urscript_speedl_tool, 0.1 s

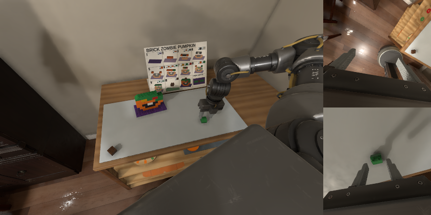R 243 558 407, 0 100 0, 99 0 11, 48. L -573 240 105, 0 100 0, 87 0 50, 110. Base. Head -30 50. Camera 615, 0 77 64, 100 0 0

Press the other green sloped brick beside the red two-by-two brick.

speedl(in_tool([0.000, -0.004, 0.091, 0.00, 0.00, -0.05]), a=5) # right
rq_move(144) # right
speedl(in_tool([0.000, 0.000, 0.000, 0.00, 0.00, 0.00]), a=5) # left
rq_move(0) # left
set_base([0.000, 0.000, 0.00])
set_head([0.00, 0.00])
